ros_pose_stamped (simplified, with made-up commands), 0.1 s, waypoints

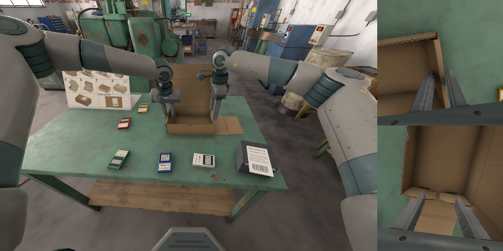R 660 -120 84, 1 0 -100, 100 5 1, 65. L 659 111 55, 17 1 -98, -1 100 1, 25. Base. Head 1 43. Camera 136 1 483, 73 1 -69, 2 -100 0
right_pose: {position: {x: 0.6597, y: -0.1196, z: 0.0842}, orientation: {x: 0.691, y: 0.723, z: 0.003, w: 0.002}}
right_gripper: {position: 0.0648}
left_pose: {position: {x: 0.6595, y: 0.1113, z: 0.0549}, orientation: {x: -0.005, y: 0.996, z: 0.004, w: 0.087}}
left_gripper: {position: 0.0249}
base: {forward: 0.0000, left: 0.0000, turn_left: 0.000}
head: {pan: 0.016, tilt: 0.754}

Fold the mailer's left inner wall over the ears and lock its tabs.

right_pose: {position: {x: 0.6599, y: -0.1208, z: 0.0703}, orientation: {x: 0.692, y: 0.722, z: -0.001, w: 0.001}}
right_gripper: {position: 0.0659}
left_pose: {position: {x: 0.6795, y: 0.1116, z: 0.0549}, orientation: {x: -0.006, y: 0.974, z: 0.007, w: 0.227}}
left_gripper: {position: 0.0247}
base: {forward: 0.0003, left: 0.0006, turn_left: 0.000}
head: {pan: 0.025, tilt: 0.752}
